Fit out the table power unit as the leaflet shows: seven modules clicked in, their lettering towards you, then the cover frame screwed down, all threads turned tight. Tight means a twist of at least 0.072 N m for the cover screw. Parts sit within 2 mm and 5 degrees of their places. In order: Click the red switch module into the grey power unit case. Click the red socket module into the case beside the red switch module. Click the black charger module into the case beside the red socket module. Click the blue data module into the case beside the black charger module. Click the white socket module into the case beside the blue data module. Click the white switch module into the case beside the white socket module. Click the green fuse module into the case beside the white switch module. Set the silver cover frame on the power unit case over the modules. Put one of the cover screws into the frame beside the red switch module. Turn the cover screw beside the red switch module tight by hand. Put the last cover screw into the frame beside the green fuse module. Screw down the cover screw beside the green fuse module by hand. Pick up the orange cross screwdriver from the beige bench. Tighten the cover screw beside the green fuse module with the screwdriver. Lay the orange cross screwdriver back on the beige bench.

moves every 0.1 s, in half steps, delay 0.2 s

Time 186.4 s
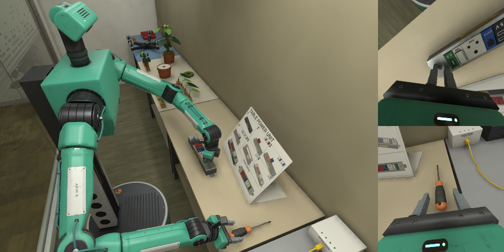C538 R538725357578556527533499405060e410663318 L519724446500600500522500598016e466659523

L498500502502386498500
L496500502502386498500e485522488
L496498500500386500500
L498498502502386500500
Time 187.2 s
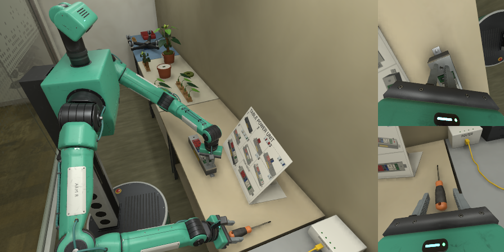C538 R538725357578556527533499405060e410663318 L518724446500600499400500505016e459669519

hold
hold
L498496502500550500484
L500496502500598500500e521472508
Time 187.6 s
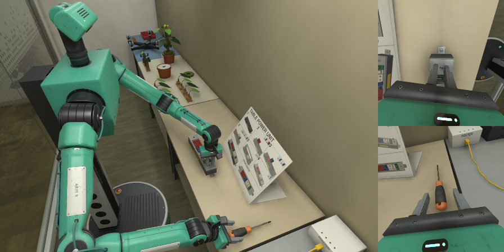C538 R538725357578556527533499405060e410663318 L518724446500600499401500485016e458671519

L500496502498614500500
L500496502498614500500
L500496502498614500500e519470508
L500496502498616500500
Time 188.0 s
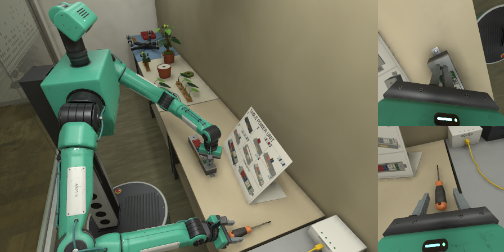C538 R538725357578556527533499405060e410663318 L518724446500600500414500551008e462666521

L500496502498616498500
L500496502496614498500e517474506
L500496502498614500500
L500496504498614500500
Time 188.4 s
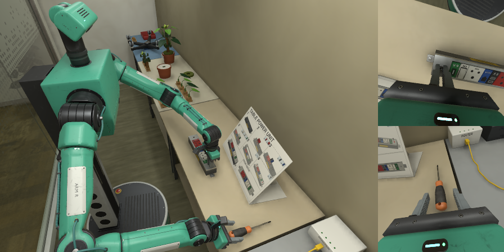C538 R538725357578556527533499405060e410663318 L518724445500600500485500599008e465660523

L500494504498614500500e516472502
L500494504498614498500
L500494504498614498500
L500494504498614498500
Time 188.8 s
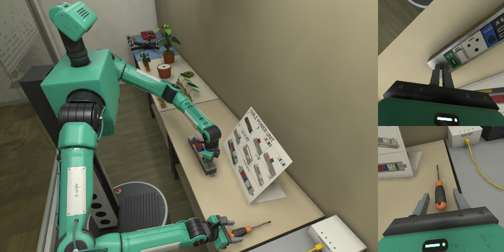C538 R538725357578556527533499405060e410663318 L518724445499600499566501575008e468655524

L501494506500614498500e512474497
L501494506500614498500
L501494506498614498500
L501494506498614498500
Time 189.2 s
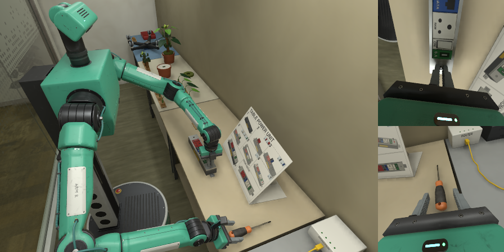C538 R538725357578556527533499405060e410663318 L518724445500600499600500498008e470651524

L504494504498614498500e511476495
L504494504498616498500
L504494504498614496500
L504494504498614496500
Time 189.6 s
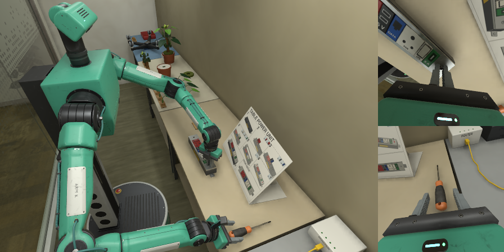C538 R538725357578556527533499405060e410663318 L518725445499600499563500422008e472647524

L506494505498614498500e507480495
L506494503498606498500
L506492503498566496500
hold
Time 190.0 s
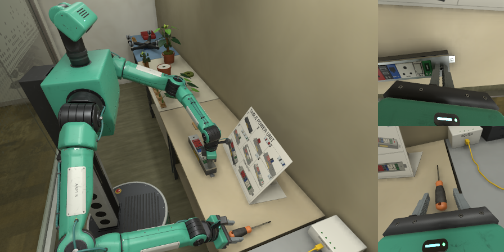C538 R538725357578556527533499406060e411663318 L517725446499600500482500402008e473644524

L504492502498504498500
hold
hold
L498498502500500500500
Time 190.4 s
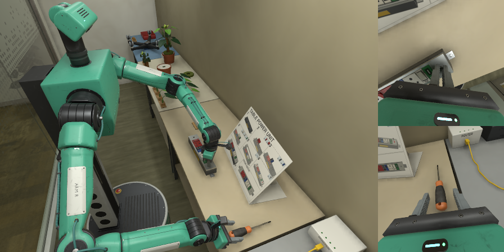C538 R538725357578556527533499405060e411663318 L517725446499600500462500408008e473644524

hold
hold
hold
L502496502500448498510e488528501
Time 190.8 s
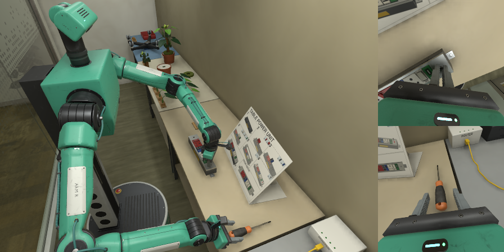C538 R538725357578556527533499406060e411663318 L517725446499600500462499408008e473644524

L504494502502400498508
L504494502502386498500
L498498500502386498500
L496498502502386500500
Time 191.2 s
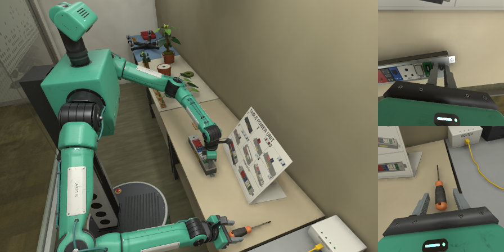C538 R538725357578556527533499406060e411663318 L519724446500600500519500402016e471649525

L498498502500386500500
L498498502502384500500e493516493
L496500500502384500500
L498498500502386500500
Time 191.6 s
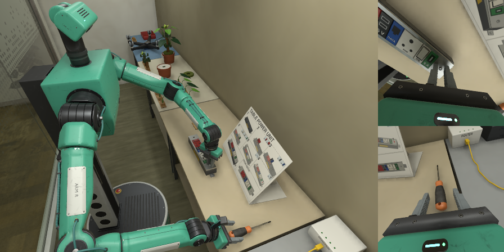C538 R538725357578556527533499405060e410663318 L518724446500600500588500452016e469653525

L498498502502386500500
L498498502502386500500e489518491
L498498502502386500500
L498500502502386500500
